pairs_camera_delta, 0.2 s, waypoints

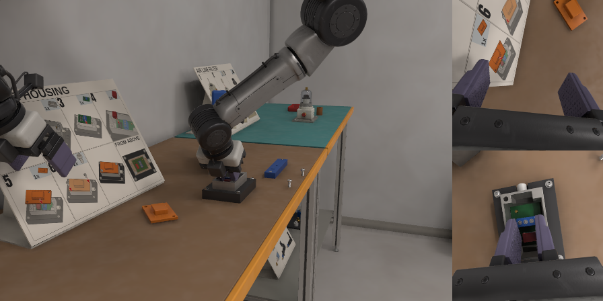R 7 55 1021, 24 60 77, 93 8 -35, 22. L -316 18 739, 24 63 74, 92 9 -37, 94. Base. Camera 347, -1 -97 -24

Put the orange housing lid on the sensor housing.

R: position x=+0 y=-2 z=+0 grip=+10 | L: position x=+0 y=+0 z=+0 | base forward=+0 left=+0 turn_left=+0.0
